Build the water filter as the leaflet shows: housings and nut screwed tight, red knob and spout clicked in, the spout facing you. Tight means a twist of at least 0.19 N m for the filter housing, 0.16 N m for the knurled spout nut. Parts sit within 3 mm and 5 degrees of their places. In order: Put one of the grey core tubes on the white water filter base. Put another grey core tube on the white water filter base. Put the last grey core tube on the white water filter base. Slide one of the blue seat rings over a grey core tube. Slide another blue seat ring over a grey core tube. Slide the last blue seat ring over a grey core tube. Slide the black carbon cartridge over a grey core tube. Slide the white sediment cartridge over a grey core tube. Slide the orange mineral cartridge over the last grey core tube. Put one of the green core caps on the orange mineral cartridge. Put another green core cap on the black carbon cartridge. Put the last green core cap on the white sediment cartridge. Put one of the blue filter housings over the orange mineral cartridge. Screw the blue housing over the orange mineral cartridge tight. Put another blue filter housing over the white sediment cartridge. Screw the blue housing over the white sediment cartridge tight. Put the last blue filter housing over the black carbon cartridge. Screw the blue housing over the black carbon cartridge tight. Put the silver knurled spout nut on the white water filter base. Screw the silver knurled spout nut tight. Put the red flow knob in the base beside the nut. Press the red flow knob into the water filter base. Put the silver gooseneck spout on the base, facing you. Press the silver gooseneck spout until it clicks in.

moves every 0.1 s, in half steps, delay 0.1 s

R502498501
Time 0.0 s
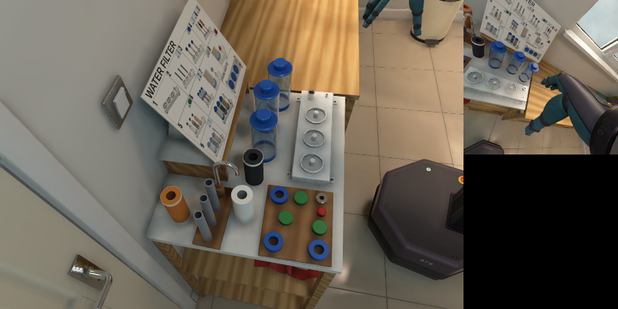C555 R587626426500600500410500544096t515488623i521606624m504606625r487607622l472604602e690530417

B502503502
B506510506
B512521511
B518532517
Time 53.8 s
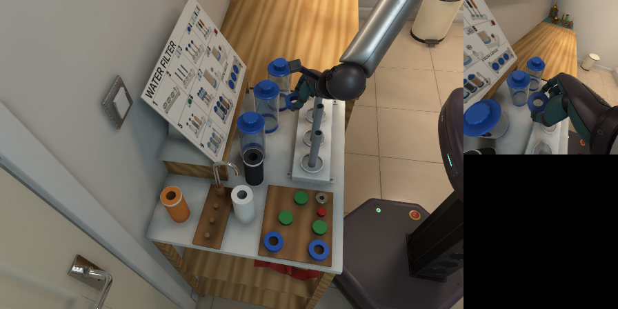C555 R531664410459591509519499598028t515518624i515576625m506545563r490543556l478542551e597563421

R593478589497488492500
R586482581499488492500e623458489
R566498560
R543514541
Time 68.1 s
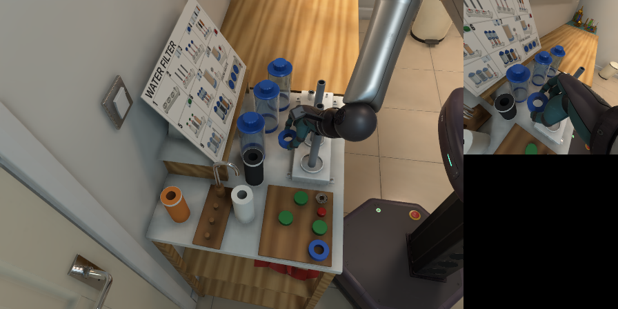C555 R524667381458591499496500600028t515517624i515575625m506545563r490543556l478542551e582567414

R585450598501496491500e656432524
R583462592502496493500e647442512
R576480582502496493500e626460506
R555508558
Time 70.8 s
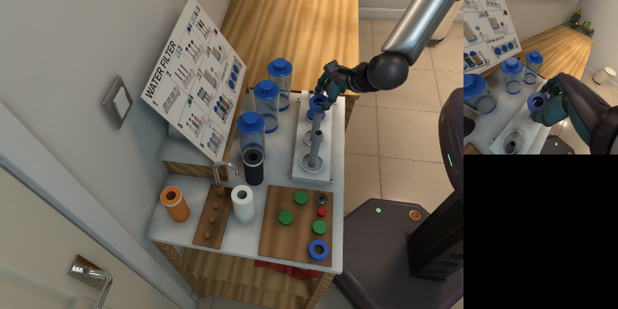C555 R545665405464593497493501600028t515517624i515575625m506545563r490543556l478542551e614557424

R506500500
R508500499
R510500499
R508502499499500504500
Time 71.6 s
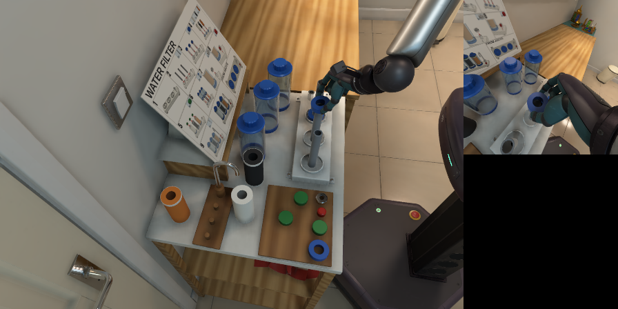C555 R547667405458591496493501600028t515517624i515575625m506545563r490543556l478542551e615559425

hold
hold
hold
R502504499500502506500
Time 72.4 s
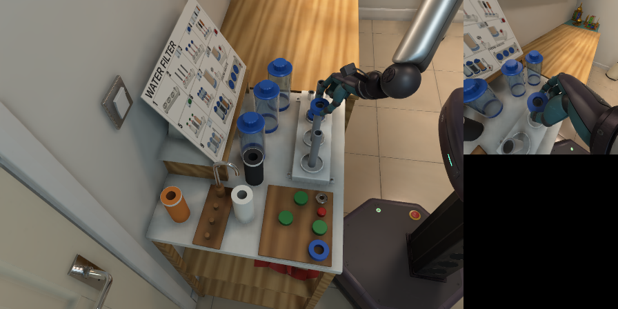C555 R547669405448585495493501600028t515517624i515575625m506545563r490543556l478542551e615563429

R504552499e461564534
R501570497e450582540
R502582499e447592539
R502590499e446598533
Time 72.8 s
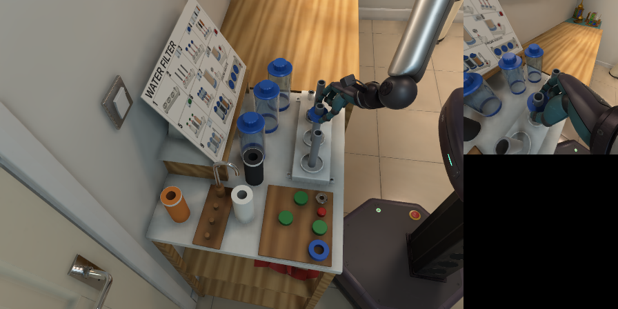C555 R547678405446584496493501600028t515517624i515575625m506545563r490543556l478542551e609573434

R502592499e447598526
R502590499e454592521
R501584497e461588515
R502570499
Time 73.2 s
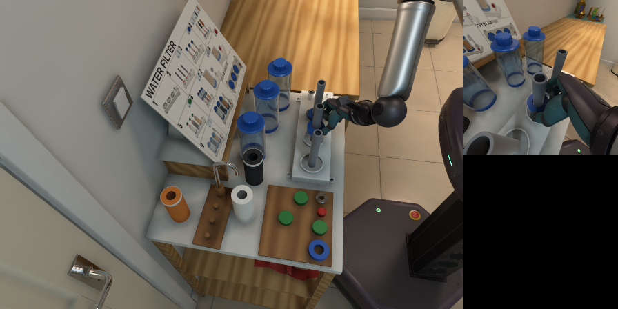C555 R547694405446584496493501600028t515517624i515575625m506545563r490543556l478542551e600589439

R502554499t501517497i501483497
R502532499t500506499i500494499
R502514499498502501500t500499500i500501500
Rt500497500i501503500
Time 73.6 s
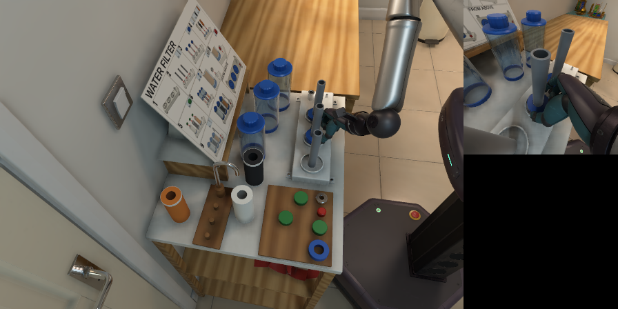C555 R547703405446584496493501600029t515516624i515576625m506545563r490543556l478542551e596600440

Rt500495500i501505500
Rt500491500i500510500m500499505r500498504l500498504
Rt500493500i500512500m500499506r500499503l500499503
Rt500496500i500513500m500500507r500498507l501498506
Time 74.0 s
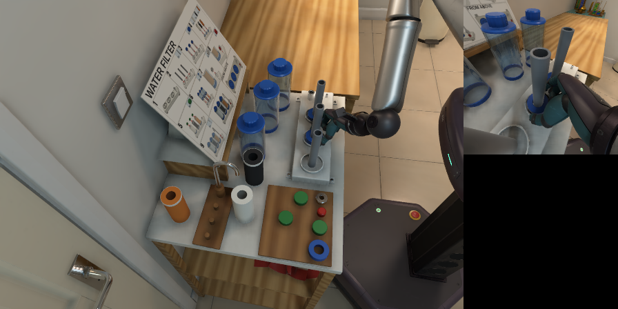C555 R547703405446584495494502600036t515510624i516578625m506544565r490542558l478541553e596600441

Ri500514500m500500506r500500504
Rt500501500i499515500m500500505r500500504l500500503
R501500504i499516499r500500502l500500502
Ri499517499m500500502r500500502l500500502
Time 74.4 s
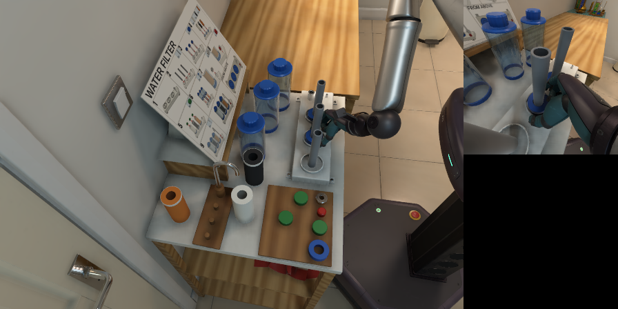C555 R547703404446584495494502600039t515508624i516580625m506544573r490542563l478540557e596600440

R502496506i499517499
R502476506i499518498r500499501
R503450508i499519498r500499501
R501416502i500498500e537418492
R502390499i500490501r500500501e551388481
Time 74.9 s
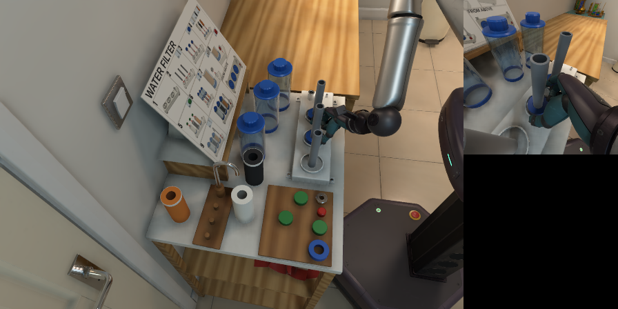C555 R547700405446584495494502600047t515508624i515597624m506544574r490541565l478539559e597597440

R501372497i500488501r500500501e563368468
R500366494e571360453
R494368481e567366442
R485376463e549384433
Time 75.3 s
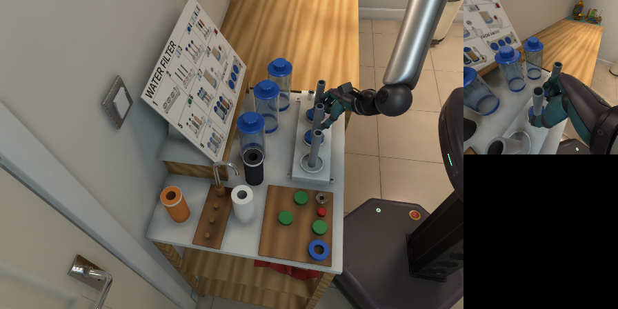C555 R547679405446584496495502600042t515508624i515586625m506544574r490540566l478539559e607576436

R474400433500496500500e506416437
R461430408500492500500t500499500e459454446
R451468390500490500500e407494455
R448496380500490500500i500501500e374524457
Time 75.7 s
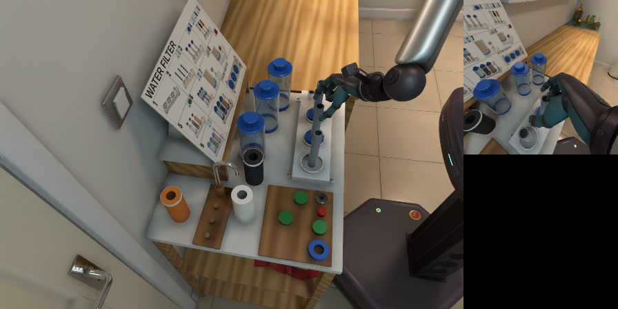C555 R543661396446584495493502600042t515508624i515586625m506544574r490540566l478539559e610560425

R451516377500492500500e355542451
R458526375500492500500e356550440
R470530373500488500500e368550432
R481530372500482500500t500499500e382550425
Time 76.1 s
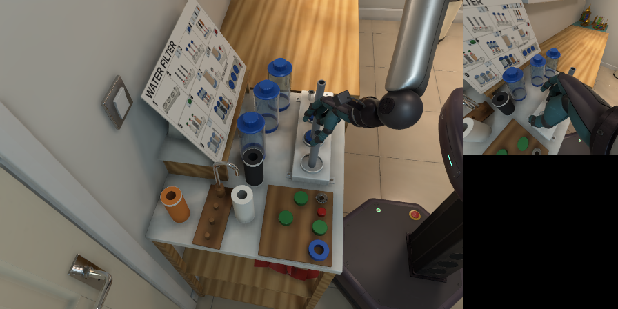C555 R534662375447584492488501599043t515508624i515586625m506544574r490540566l478539559e588565417

R493530370500472500500e401544425
R501528371500464500500i500501500e416540425
R512530372500458500500e429536425
R520530375500454500500t500499500e437536426
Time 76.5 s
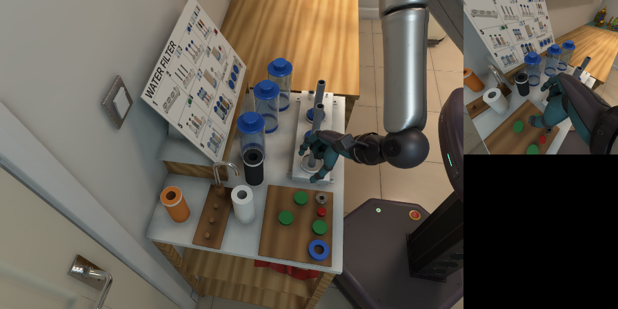C555 R532668353449585485474501597043t515507624i515587625m506544574r490540566l478539559e569573404

R525540380500450500500e442540427
R527550386501448502500e444546426
R526572401501458502500e439568423
R523590417500472500500e439586419
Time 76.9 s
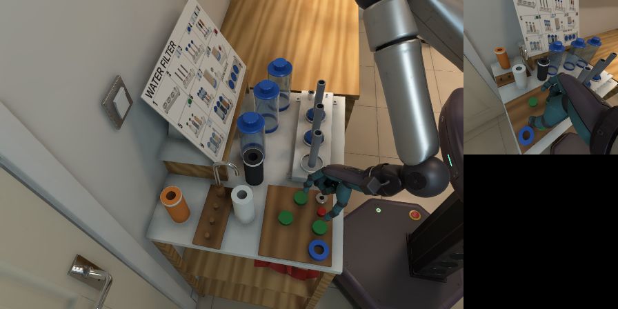C555 R535674331455585472448501585044t515506624i515587625m506544574r490540566l478539559e559580391

R516604440500486500500e445598423
R512606460e456594432
R508590480e470580455
R504570494
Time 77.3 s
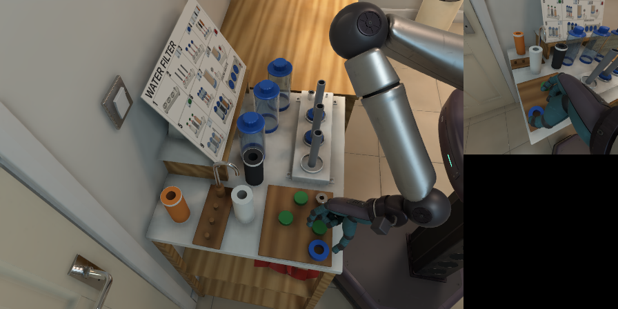C555 R538691318458585467437500578044t515506624i515587625m506544574r490540566l478539559e549595377

R503540501
R503520503
hold
hold
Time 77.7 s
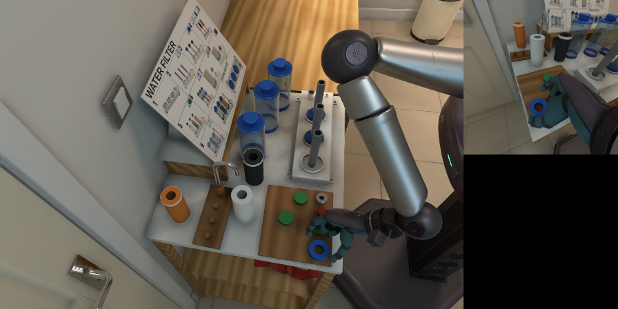C555 R539700317458584466437500578044t515506624i515587625m506544574r490540566l478539559e547603374

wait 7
R501498504
hold
hold
hold
